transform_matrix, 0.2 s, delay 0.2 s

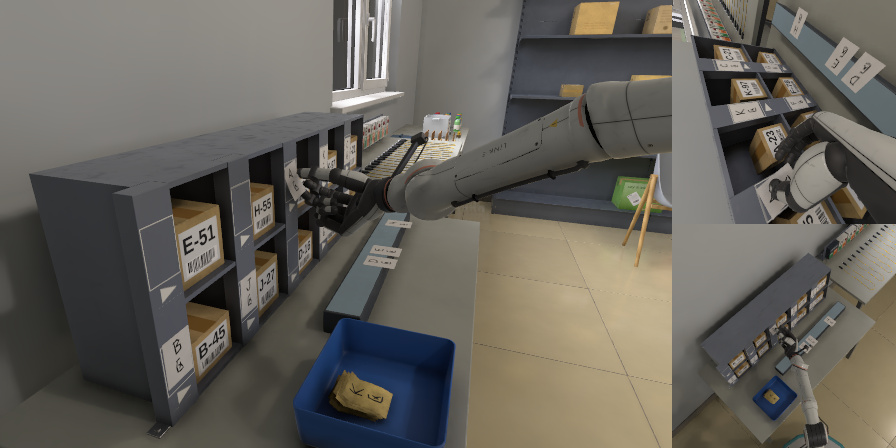R 844 -278 257, 96 19 20, 27 -57 -77, 34, tips 21 40 176, 34 93 178, 9 96 178, -14 57 94, -31 55 85. Base. Camera 357 410 485, 48 -80 -36, -85 -52 1
matrix: 0.032 0.267 0.963 0.844 -0.798 -0.573 0.185 -0.278 0.601 -0.775 0.195 0.257; gripper: 0.034; thumb: 0.021 0.040 0.176; index: 0.034 0.093 0.178; middle: 0.009 0.096 0.178; ring: -0.014 0.057 0.094; little: -0.031 0.055 0.085
base: 0.000 0.000 0.000

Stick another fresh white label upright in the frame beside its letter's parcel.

matrix: 0.046 0.273 0.961 0.843 -0.805 -0.560 0.197 -0.279 0.592 -0.782 0.194 0.255; gripper: 0.030; index: 0.034 0.094 0.178; middle: 0.008 0.090 0.177; ring: -0.014 0.057 0.093; little: -0.030 0.055 0.085
base: 0.000 0.000 0.001
